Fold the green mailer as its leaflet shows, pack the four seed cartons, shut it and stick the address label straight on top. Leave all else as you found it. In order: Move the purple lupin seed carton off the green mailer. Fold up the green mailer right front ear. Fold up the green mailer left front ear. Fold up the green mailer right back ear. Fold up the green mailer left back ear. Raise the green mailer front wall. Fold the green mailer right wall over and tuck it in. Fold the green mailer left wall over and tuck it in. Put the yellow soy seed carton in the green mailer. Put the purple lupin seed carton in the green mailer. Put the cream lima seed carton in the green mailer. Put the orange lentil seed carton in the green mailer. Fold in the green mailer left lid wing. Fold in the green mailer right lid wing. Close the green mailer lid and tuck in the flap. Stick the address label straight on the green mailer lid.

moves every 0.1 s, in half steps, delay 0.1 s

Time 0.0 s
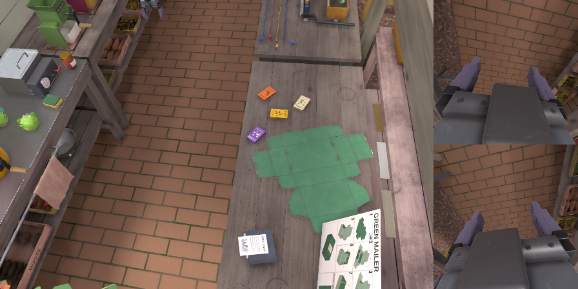C558 R370815685500600500401500517094e342762771 L453818742500600500401500517094e452769833

hold
B501499501
B503497502
B506495504
B509493507
B511490509
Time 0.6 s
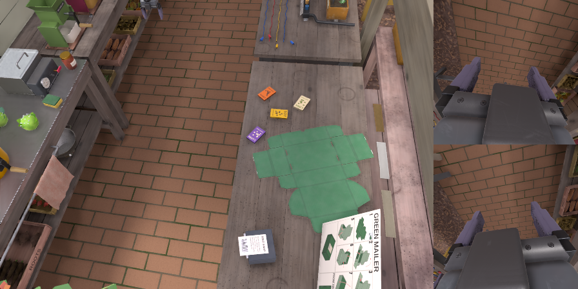C558 R369816684500600500401500516094e341762770 L452818742500600500401500516094e451769832

B514487511
B517485514
B520483516
B523480517
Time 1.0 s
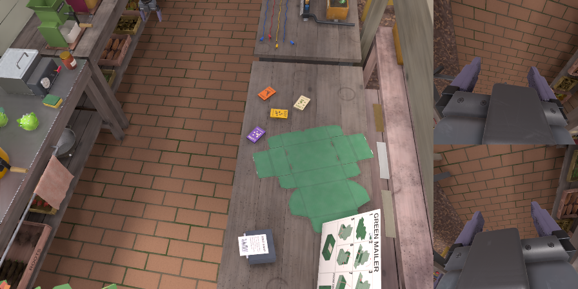C558 R367816678500600500401500513094e336762763 L448818739500600500401500512094e444769829

B525478519
B527476522
B530474524
B533472525
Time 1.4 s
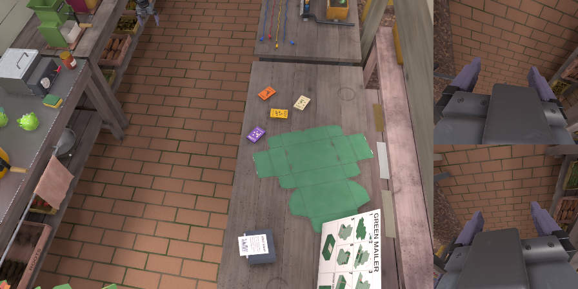C558 R365816668500600500400500507094e328762750 L442818733500600500400500506094e432769823

B535470527
B537468529
B540466531
B542464533
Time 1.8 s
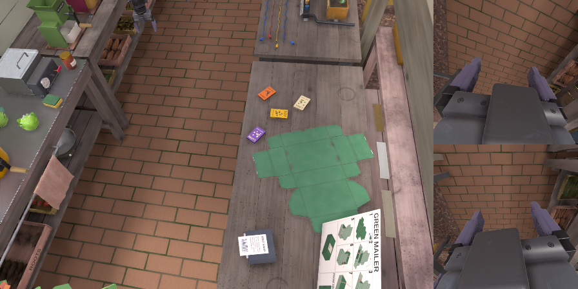C558 R362816651500600500400500497094e316762727 L432818723500600500400500497094e411769810

B544463534
B545462535
B547460536
B549459537
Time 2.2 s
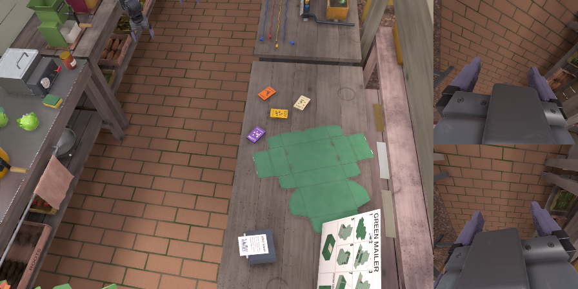C558 R360816634500600500401500488094e309762708 L424818713500600500401500488094e397769799

B550458539
B551457540
B553456541
B554455541
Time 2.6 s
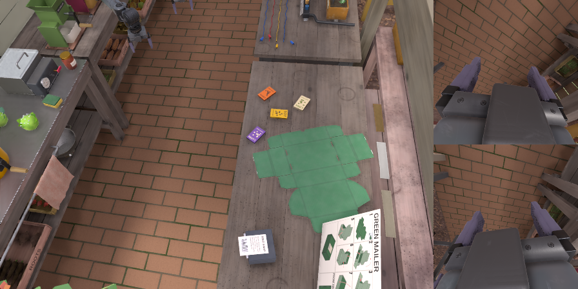C558 R361816612500600500403500476094e301762680 L414818698500600500403500476094e377769781

B555454542
B556454543
B556453543
B556453543
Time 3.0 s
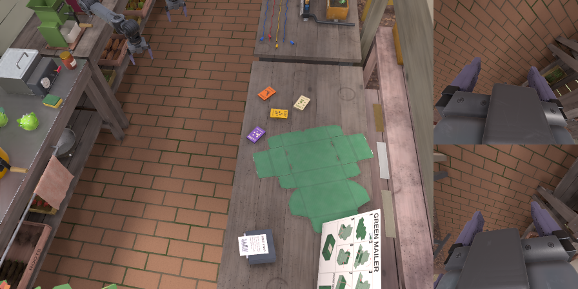C558 R364816589500600500407500463094e296762648 L406818681500600500407500463094e359769758

B557452544
B557452544
B557452544
B557453544
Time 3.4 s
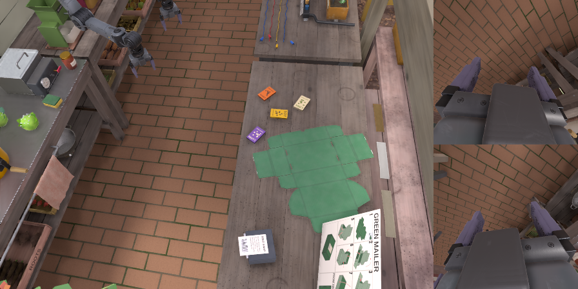C558 R371816565500600500413500451094e295762615 L399818662500600500413500451094e342769732

B557453543
B557453543
B555454543
B555455542
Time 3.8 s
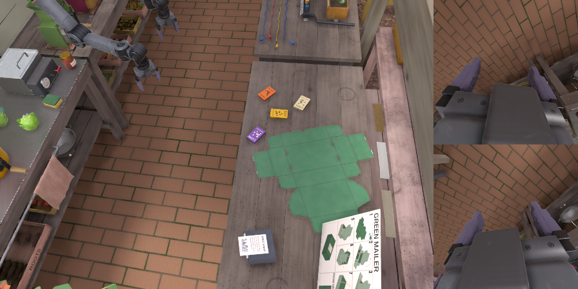C558 R381815543500600500420500440094e299762581 L396818642500600500420500440094e330769704

B554455541
B553456541
B552457540
B550458539
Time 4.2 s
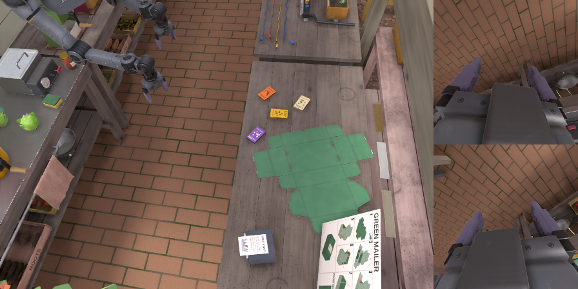C558 R393815523500600500429500430094e307762551 L395818624500600500429500430094e322769676

B548459538
B547460536
B546461535
B544463534
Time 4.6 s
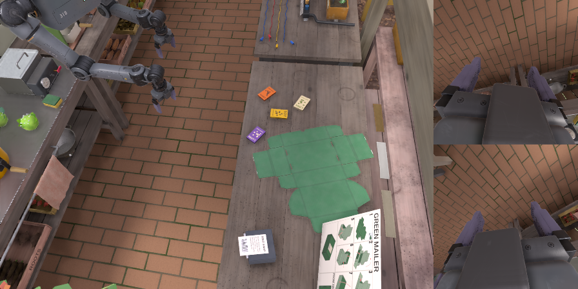C558 R406816506500600500438500422094e318762524 L397818607500600500438500422094e318769650

B541465532
B539466530
B537468529
B535470528
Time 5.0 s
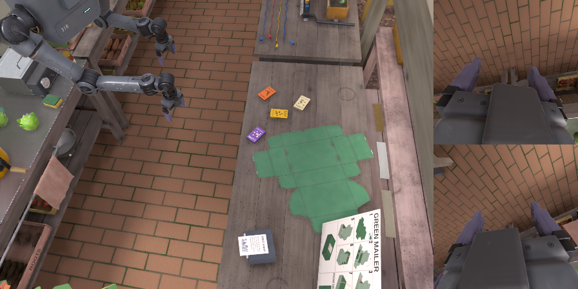C558 R419816493500600500446500416094e329762502 L399818593500600500446500416094e317769628

B533472526
B531474524
B528476522
B525478519
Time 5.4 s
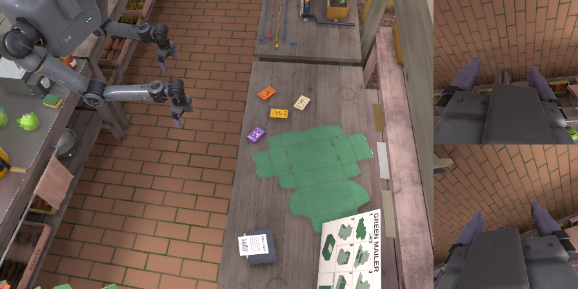C558 R430815484500600500453500412094e340762485 L403818581500600500453500412094e317769610

B522480517
B520482516
B517485514
B514487511
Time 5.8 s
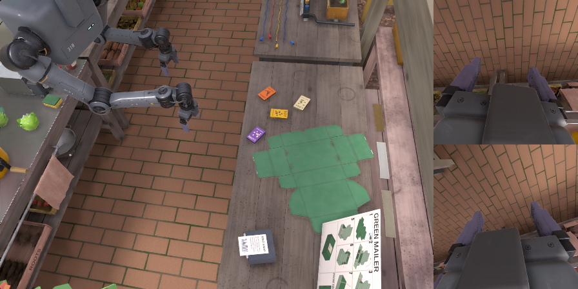C558 R439815478500600500458500409094e348762474 L406818573500600500458500409094e319769597

B511493509
B507499507
B504501505
B502501502
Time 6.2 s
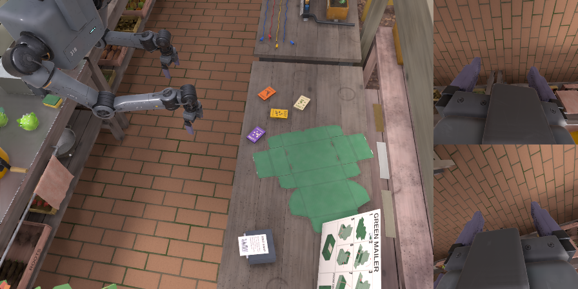C558 R444815477500600500461500408094e354762470 L408818571500600500461500408094e320769592

hold
hold
hold
hold
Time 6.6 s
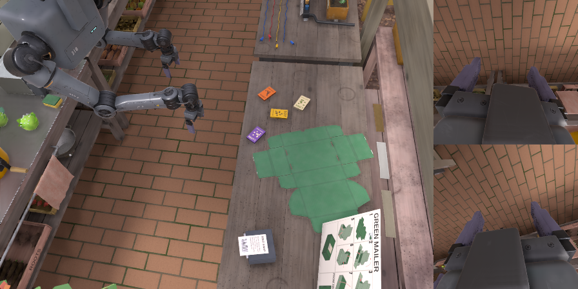C558 R444816477500600500461500408094e354762470 L408818571500600500461500408094e320769592

hold
B502501500
B509502500
B519504500
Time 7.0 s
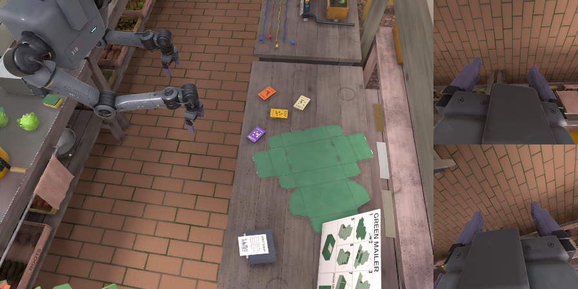C558 R444816477500600500461500408094e354762470 L408818571500600500461500408094e320769592

B529507500
B538509500
B546511501
B553512501
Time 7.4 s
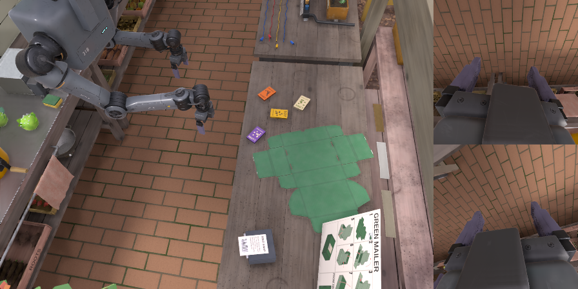C558 R459816475500600500461500408094e366762468 L422818569500600500461500408094e332769590

B558514500
B561515500
B563515501
B564515501
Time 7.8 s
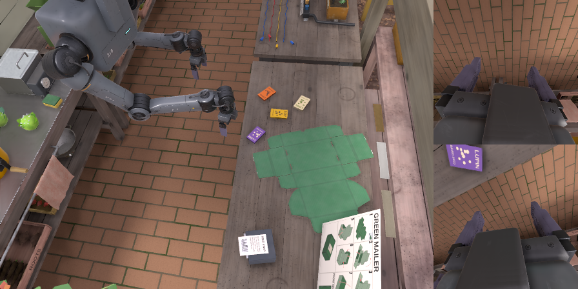C558 R486816470500600500461500408094e392762464 L449818565500600500461500408094e358769586

B564515500
B561514500
B557513501
B551512501
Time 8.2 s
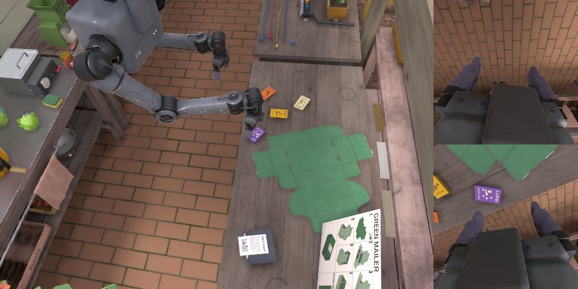C558 R514815465500600500461500408094e421762459 L478818560500600500461500408094e386769581

B545510500
B537509500
B528507500
B518504500
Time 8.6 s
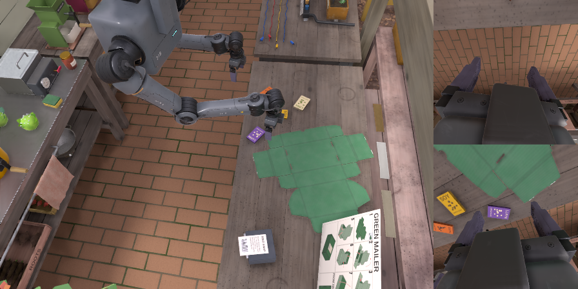C558 R534815462500600500461500408094e441762455 L497818556500600500461500408094e407769577

B508502500
hold
hold
hold
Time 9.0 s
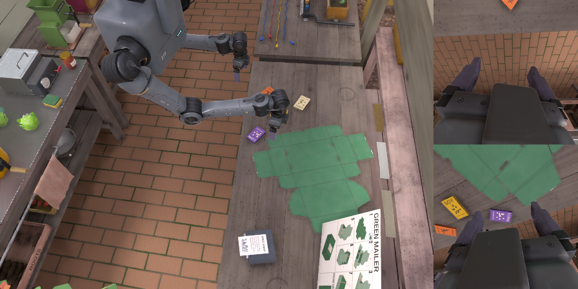C558 R536816462500600500461500408094e447762454 L500818556500600500461500408094e412769576

hold
hold
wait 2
R504500498499500497500
R513498492496500492500
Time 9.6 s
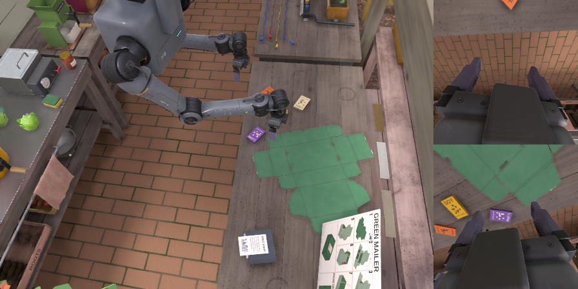C558 R536815462500600500461500408094e446762454 L500818556500600500461500408094e412769576

R525496485492502487500
R536494479489502480500
R545492473488500475500
R552488470486498468500
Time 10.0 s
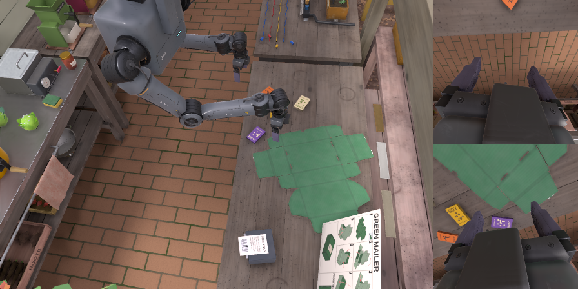C558 R542815459510599494460499408094e446762451 L500818556500600500461500408094e412769576

R558486469486498464500e499498448
R561484472486496461500e499494441
R559484475488492458500e496492439
R554486486492486458500e492490434
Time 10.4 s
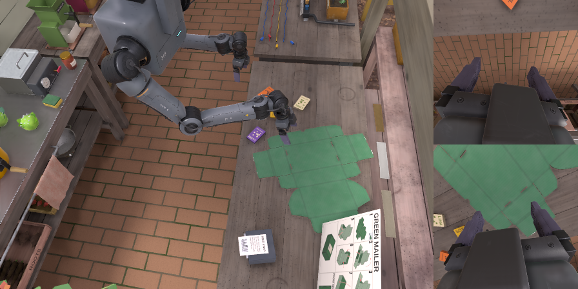C558 R554812452536592484462499408094e447761440 L500818556500600500461500408094e412770576

R547486496495478458500e493486429
R542480512496466461500e498478426
R541464543491446467500e515462430
R539444573481426475500e537444440
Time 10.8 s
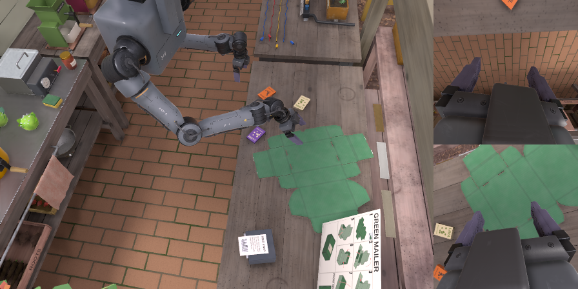C558 R565808452565575489478504402094e446758425 L500818556500600500461500408094e412769576

R530432589471418482500e551430455
R512438584465418490500e556422466
R492452568461420497500e553416469
R478466543457424502500e548414473
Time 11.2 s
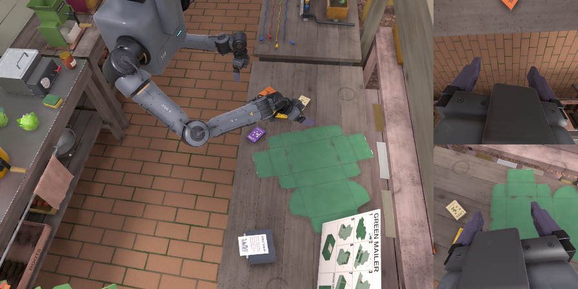C558 R571795469573566516535483408094e456743415 L500818556500600500461500408094e412769576

R466478520457428506500e542414478
R457488495459434510500e535410478
R453494470460442516500e528406478
R452494447460450519500e523410482
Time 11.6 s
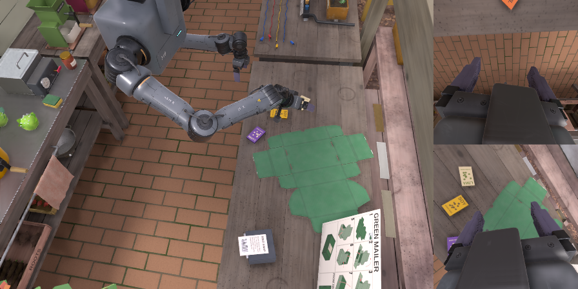C558 R564790474557576530577462449094e465724409 L500818556500600500461500408094e412769576

R451490434462458520500e516416484
R450488424464464521500e511420488
R452484418468472522500e510428492
R457478419472478522500e505436496
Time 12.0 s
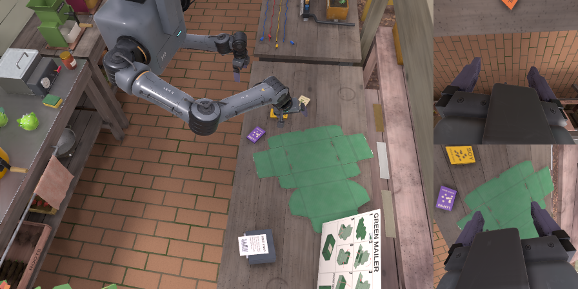C558 R553789460537590522593465488094e468706405 L500818556500600500461500408094e412770576

R460476424475482522500e504442498 Le500496500
R466476433479488517500e504448498
R469480442483492515500e501462496
R476478454488494511500e497470501
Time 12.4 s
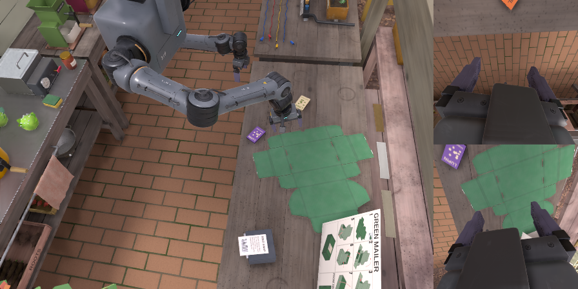C558 R544784443521598508598479506094e469693404 L500818556500600500461500408094e412770576

R486486468492496509500e500478500 Le500500500
R493492483
R495498494498500503500
hold
